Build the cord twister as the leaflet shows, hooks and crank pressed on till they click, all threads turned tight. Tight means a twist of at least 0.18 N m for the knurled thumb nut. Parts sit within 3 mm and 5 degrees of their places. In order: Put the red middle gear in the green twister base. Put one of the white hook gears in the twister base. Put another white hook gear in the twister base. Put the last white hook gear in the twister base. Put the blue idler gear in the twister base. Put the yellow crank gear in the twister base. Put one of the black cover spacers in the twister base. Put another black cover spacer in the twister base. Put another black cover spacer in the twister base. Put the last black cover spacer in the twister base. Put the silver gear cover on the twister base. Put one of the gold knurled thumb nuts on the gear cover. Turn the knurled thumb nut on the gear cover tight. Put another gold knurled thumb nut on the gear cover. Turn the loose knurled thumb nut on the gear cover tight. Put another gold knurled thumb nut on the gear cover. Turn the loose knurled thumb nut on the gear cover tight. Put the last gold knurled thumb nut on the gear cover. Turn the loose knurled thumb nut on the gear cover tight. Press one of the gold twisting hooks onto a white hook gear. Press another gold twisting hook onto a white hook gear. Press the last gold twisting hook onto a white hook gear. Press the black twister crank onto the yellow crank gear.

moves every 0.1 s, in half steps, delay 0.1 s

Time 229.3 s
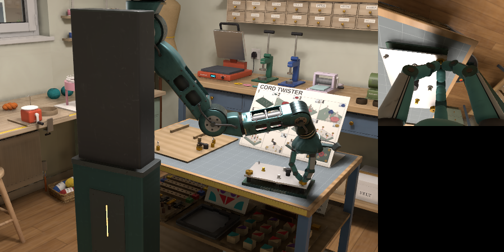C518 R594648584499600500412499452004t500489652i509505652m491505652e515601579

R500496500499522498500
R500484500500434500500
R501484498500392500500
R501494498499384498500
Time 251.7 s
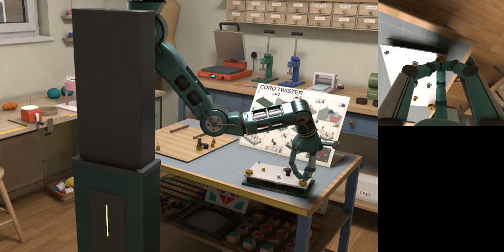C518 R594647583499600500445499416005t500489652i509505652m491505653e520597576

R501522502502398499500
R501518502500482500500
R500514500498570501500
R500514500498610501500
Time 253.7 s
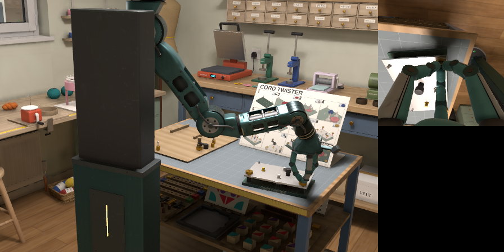C518 R594649584499600501406499467004t500490652i509505652m491505652e513602580

R500486500498446499500
R502484499499398498500
R502492499500384500500
R501508498500382500500
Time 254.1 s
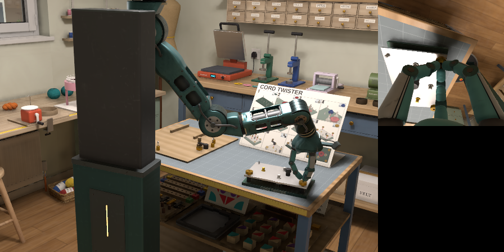C518 R594647584499600499442499419005t500489652i510506652m491505653e519597577

R502522499502384499500
R501520502502422499500
R501510502502470499500
hold
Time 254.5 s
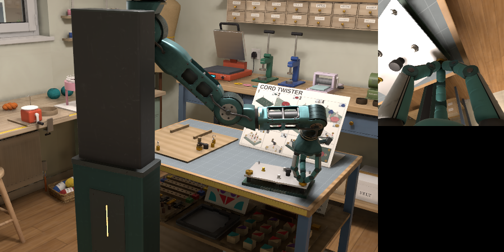C518 R594649584500600500495500400005t500490652i509505652m491505652e528588574

hold
R500512500498550501500
R500514500498600501500
R498514501498620501500
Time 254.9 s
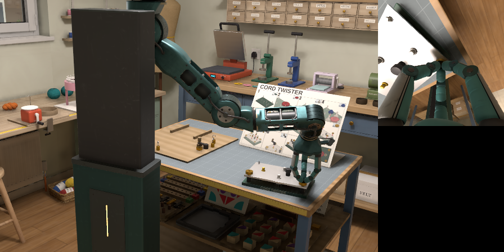C518 R594649584500600500461500408004t500490652i509505652m491505652e523594575

R498514501498620501500
R498512501500618500500t500499501m499501501
R500508500499606498500i500500501
R501498502499528498500
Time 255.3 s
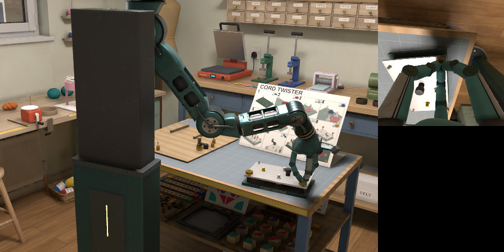C518 R594649584499600501405499468004t500490652i509505652m491505652e513602580

R500486500499438498500t500498501
R501484498500394500500t500499500
R501492498500384500500
R502510499499382498500t500501499i500500499m500500499
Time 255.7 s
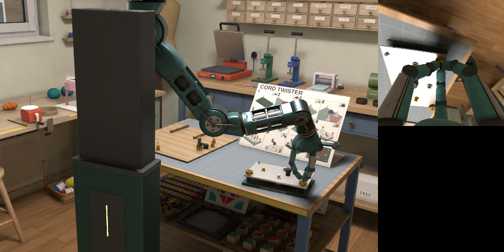C518 R594647584499600500444499417006t500488653i509505653m490506653e520597576

R502524501501394498500t500501500
R501520502502472499500
R500514500500564500500
R498514499498610501500m500500501
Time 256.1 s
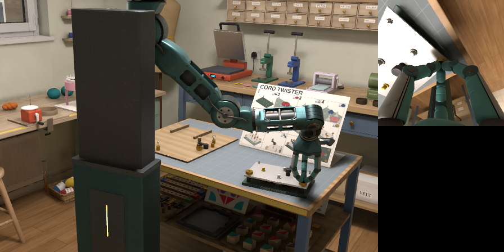C518 R595649584500600500463500407004t500491652i509505652m491505652e523594575

R498514499498620501500t500498501i501500501
R498512499500618500500
R500508500500610500500
R500498500500538500500t500497501
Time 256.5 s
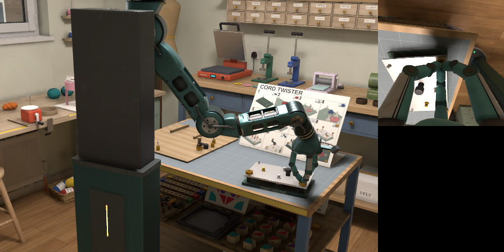C518 R594649584499600501406499467003t500490652i509505652m491505652e513602580

R499486498498446499500
R501484498499396498500
R502492499500384500500t500501500
R502508499500382500500
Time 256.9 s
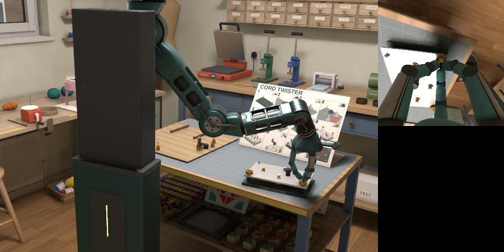C518 R594647584499600499442499419006t500488653i509505653m491505653e519597577

R502522499502388499500
R502520499502462499500
R500514500500556500500
R498514501498608501500
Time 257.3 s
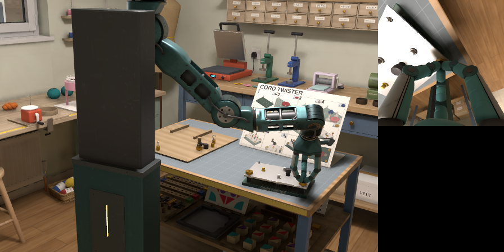C518 R595649584500600500465500406004t500490652i509505652m491505652e523593575

R498514501500620500500
R500512500499618498500
R500510500498614499500t500498501
R500500500499548498500i502501501m498501501
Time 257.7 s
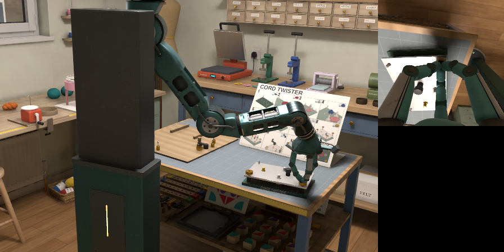C518 R594649584499600500406499466002t500491652i508505652m492505652e513602580

R500486500500454500500t500497501
R501484498500400500500
R503490497499384498500t500499500
R502506499499382498500t500501500i499500500m501500500
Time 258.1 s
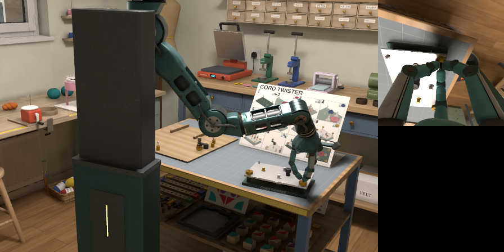C518 R594647583499600500440499420007t500488653i510506653m490506653e519597577

R502522501502384499500
R502522501502452499500
R500514500500548500500
R498514499498604501500
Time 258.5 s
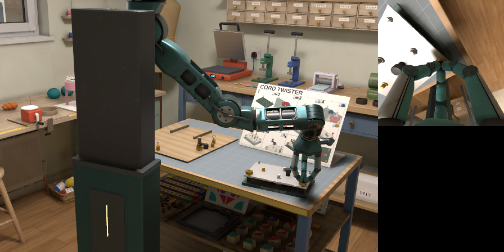C518 R595649584500600500476500403004t500490652i509505652m491505652e526590575

R498514501500620500500i501501500
R498512501500620500500m499501500
R498510501498616501500t500498501
R502508499498586499500i502501501m498501501
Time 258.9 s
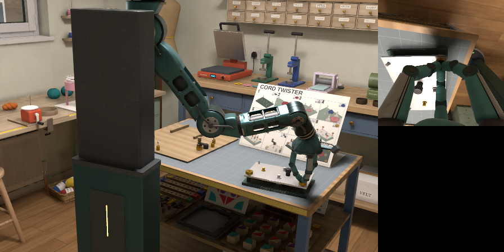C518 R594649584499600501406499465003t500491652i509505652m492505652e514601580

R501508498499540496500t500497501m498501501
hold
Rt500496501
Rt500496501i503502501m497502501
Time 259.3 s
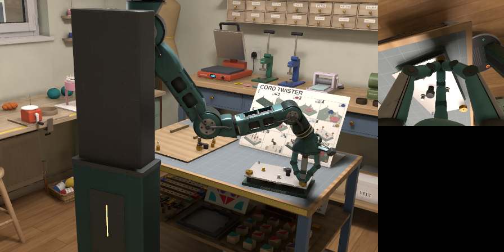C518 R594649584500600501402500481004t500490652i509505652m491505652e512602582

R501502498498502501500t500489501i509505501m492505501
R499492498t500482501i515509501m485509501
R500488500500474500500t500483500i519511500m482511500
R500492500500430500500t500493500i510505500m490506500
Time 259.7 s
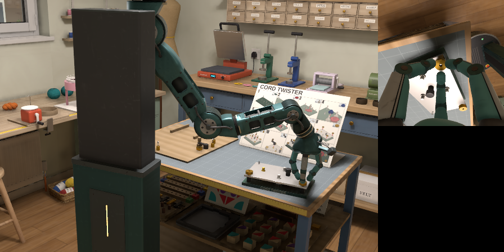C518 R594648584499600500404499473033t500474653i521512652m479512653e513602581

R500498500500404500500t500500499i502501500m498501500
R501500498501396498500t500503500
R504500499501394498500i497498500
R504500499500394500500m502499500
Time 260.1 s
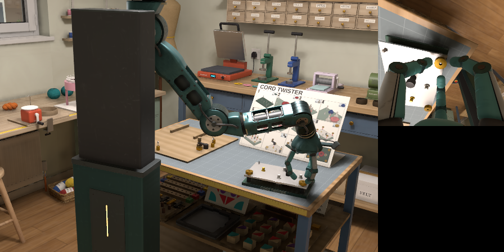C518 R594648584500600500449500414037t500474652i523513652m477514653e520596576

R502500499500394500500
R501502502500394500500
R501508502502422499500
R500516500502466501500
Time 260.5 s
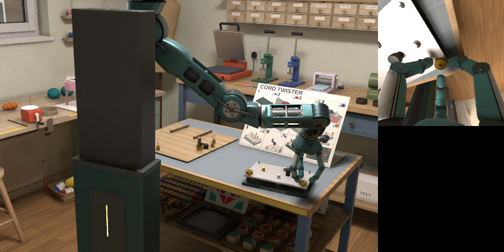C518 R595649584500600500519500402035t500474652i522513652m478513652e533583574

R498518499
R500514500
hold
R500502500
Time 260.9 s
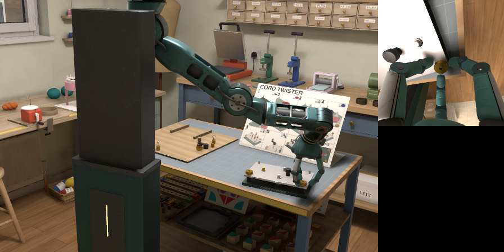C518 R594652584499600501522501402035t500474652i522513652m478513652e534580574

hold
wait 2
Rt500505500i496498500m504498500
hold
Rt500505500i496498500m504497500
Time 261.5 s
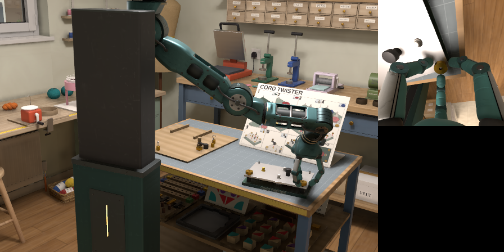C518 R594652584500600500521501402033t500475652i522512652m478512653e534581574

Rt500505500i496498500m504497500
Rt500505500i496498500m504497500
Rt500500499i496498500m501500500
Rt500508496i491495495m510494495
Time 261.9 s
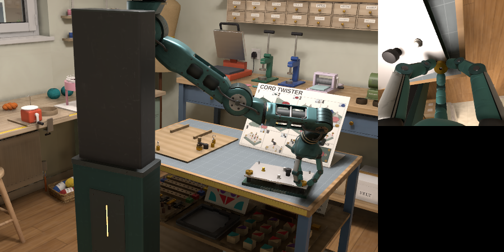C518 R594652584500600500521501402023t500481653i517510653m482510653e534581574

R500502500t500522488i475485483m527485482
Rt500527485i469482477m532481476
Ri471483478m531482477
R501498502499518498500t500528484i470482477m531482476
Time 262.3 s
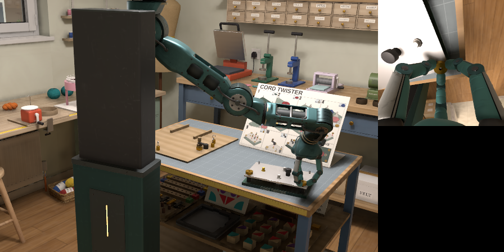C518 R594652583499600500522501402019t500482652i515509651m485509652e534581574

R501500502499548498500t500531481i467481473m534480472
R501498502500566500500t500533478i464479468m538478467
R501498502500572500500t500535477i463478466m539477465
R501500502499572498500t500535476
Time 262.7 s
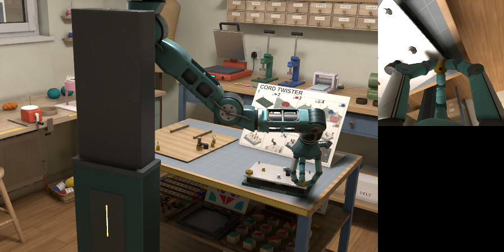C518 R594652583499600500478500402018t500482652i515508651m485509652e525591575

R501498502499572498500i463478466
R501498502500572500500
R501498502500572500500
R502498501498572499500
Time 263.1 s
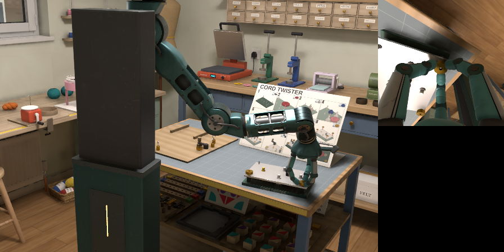C518 R594652584499600501431500427019t500482652i515509651m485509652e517599577

R502498499498572499500
R499498498499554498500t500532479i461477465m538477465
R499498496500526500500
R498498494500508500500
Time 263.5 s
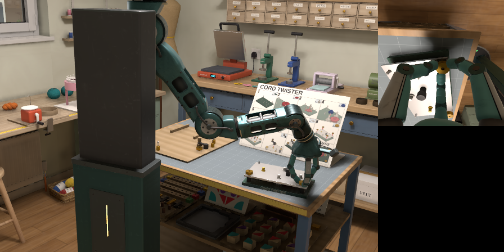C518 R595652585500600500410500457018t500485651i517510652m486508651e513602580

hold
R498498501500500500500
hold
R499498498t500529480i459476464m538479466
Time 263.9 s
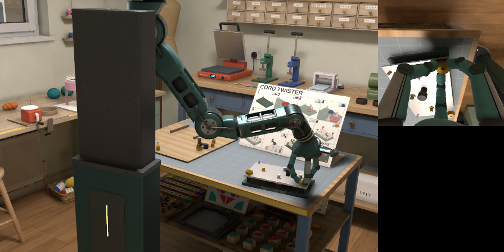C518 R595652585500600500410500457018t500486650i518510652m486508651e513602580

hold
hold
R498500501500500500500
hold
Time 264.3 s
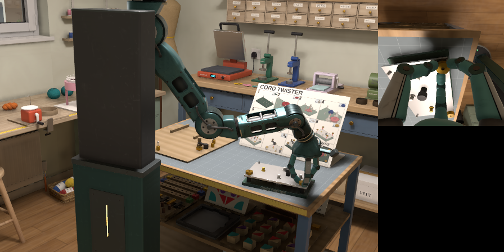C518 R595652585500600500410500457018t500486650i518510652m486508651e513602580

Ri459476463m538480466
Rm538480466
Rt500520488i470482479m528486480
Rt500505498i492495497m507496497
Rt500499500i500500501m499500500
Rt500499500i501500500
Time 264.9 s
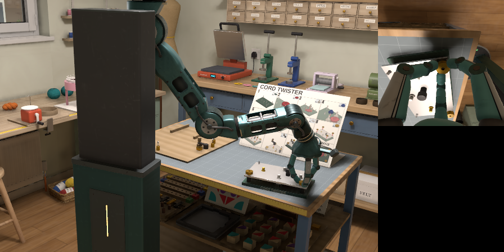C518 R595652585500600500410500456020t500485651i519511653m485508652e513602580

R500500500t500499499i501500499m499501499
Rt500499499i501500499m498501500
Rt500493500i504502499m494504500
Rt500491501i504503500m493504501
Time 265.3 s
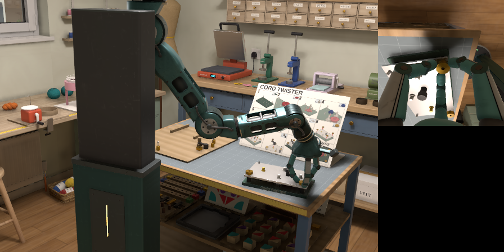C518 R595652585500600500410500457026t500481651i521512652m482510651e513602580

Ri503502500m495503501
Ri500500501
Ri499500500
Rt500500501
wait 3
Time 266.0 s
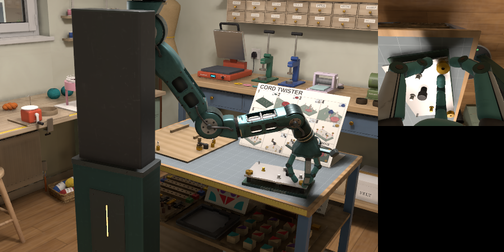C518 R595652585500600500410500457036t500474653i523513652m477513652e513602580

R497482497500502500500
R495462497
R481448514500496500500
R462444534500490500500
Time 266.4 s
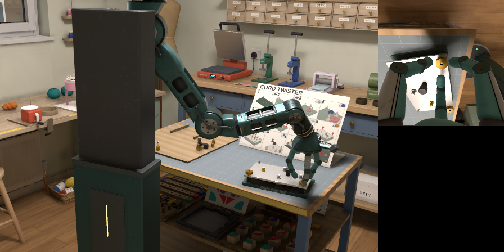C518 R593645585500600500410500456036t500474653i523513652m477513652e512602581

R445456554500484500500
R433472569500480500500
R429488574499478502500
R429496574499476502500
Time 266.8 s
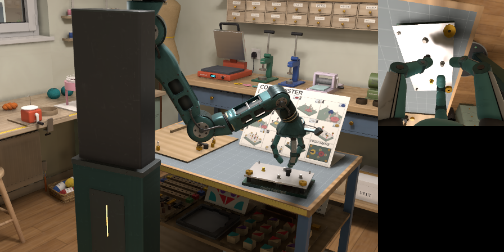C518 R579638599501600500417500444036t500474653i523513652m477513652e504607585

R428500572501474502500
R428502572502472501500
R428502572501472502500
R427500575501470502500
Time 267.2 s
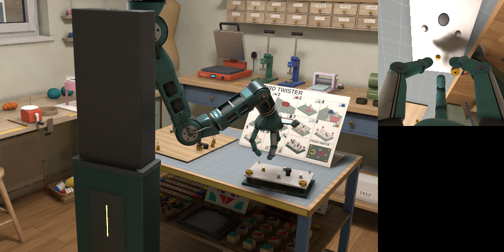C518 R563638615500600499430500428036t500474653i523513652m477513652e494611589

R427500575500468500500
R429500574500468500500
R428500572501468502500
R428500572502466501500
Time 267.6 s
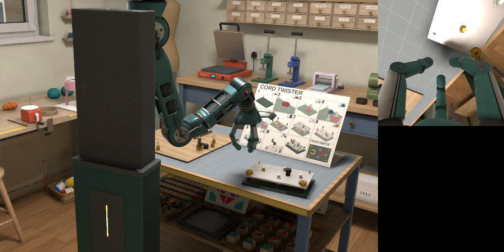C518 R546638631501600499450500413036t500474653i523513652m477513652e486614592

R430500572502464501500
R430500572501464502500
R430500572501466502500
R430500572501466502500
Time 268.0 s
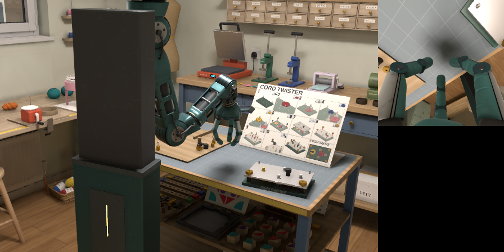C518 R530638647500600499475500403036t500474653i523513652m477513652e481614595

R430500572501464502500
R430500572502464501500
R428500572502466501500
R429500574500466500500
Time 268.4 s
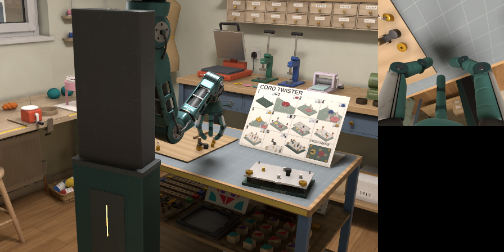C518 R517638661500600500499500400036t500474653i523513652m477513652e480614599

R429500574500466500500
R429500574501468502500
R428500572502470501500
R428500572502470501500
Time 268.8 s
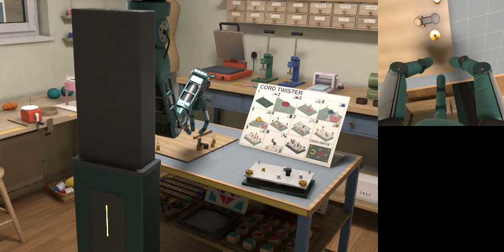C518 R500638677500600499524499403036t500474653i523513652m477513652e478612607

R428500572501470502500
R429498574501472502500
R429498574502474499500
R426500573502474499500
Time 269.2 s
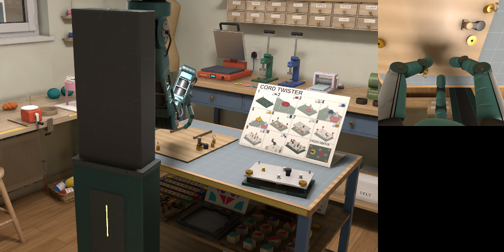C518 R482638695501600499547499412036t500474653i523513652m477513652e475607621

R428500572502476501500
R428500572501478502500
R428506572501478502500
R432512571502480501500
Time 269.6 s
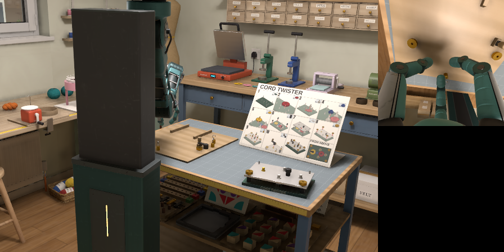C518 R466639711500600499562499422036t500474653i523513652m477513652e470599634

R443524559502484499500
R455534545502488499500
R473534527
R489528512502498501500
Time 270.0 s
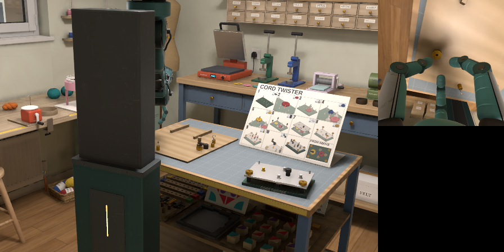C518 R455645721501600499569499428036t500474653i523513652m477513652e466592643

R499516502
R502506499
hold
hold
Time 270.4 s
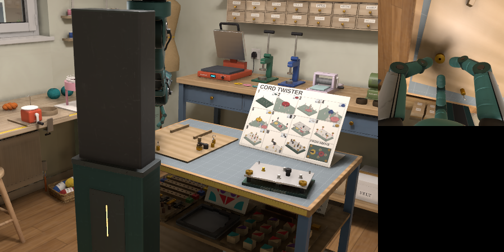C518 R455648721500600500569500428036t500474653i523513652m477513652e466592643

R499518498
R497538497
R496548495500498500500
R497546497
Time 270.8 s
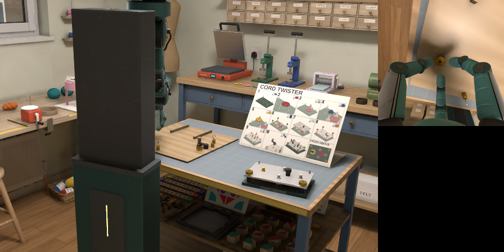C518 R455654721500600500570500428036t500474653i523513652m477513652e466593642

R500534500
R501520502500500500500
R500510500
hold
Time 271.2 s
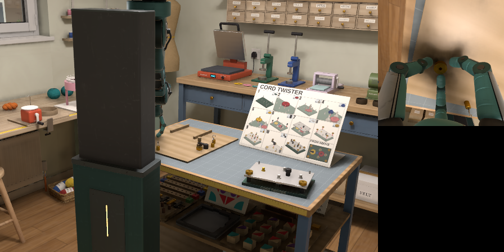C518 R455660721500600500570500428036t500474653i523513652m477513652e466592643

hold
hold
Rt500506500i496498500m504498500
hold
Rt500506500i496498500m504498500
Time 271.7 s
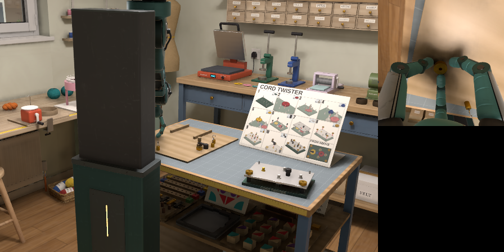C518 R455660721500600500570500428030t500478653i521512652m480512652e466592643

Rt500506500i496498500m504498500
Rt500506500i496498500m504498500
Rt500501500i496498500m504497500
Rt500502499i499499499m502499499
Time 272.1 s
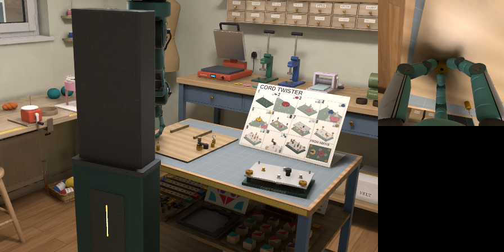C518 R455660721500600500570500428023t500482653i518510653m482510653e466592643

Rt500507497i493496497m508496496
Rt500513494i488493493m513492492
Rt500515493i484491491m517490490
R500490500
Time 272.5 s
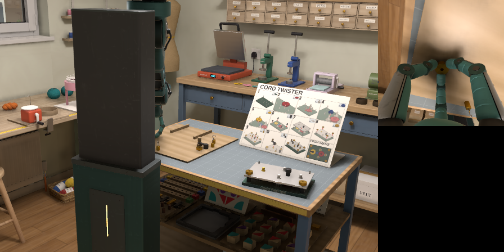C518 R455660721500600500570500428020t500484652i516509652m483510652e466592643

R500474500t500513494
R502450499
R507426496
R521422481
